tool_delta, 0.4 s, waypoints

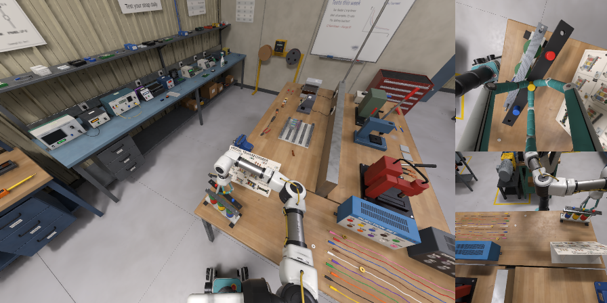R -26 917 488, 0 100 0, 70 0 72, 11, tips 0 -11 198, 11 6 198, -11 6 199. Base. Camera 1136, 0 73 68, 100 0 0

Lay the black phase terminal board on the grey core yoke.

R500495504500500490504t500518493i474486488m527484486 B500500500
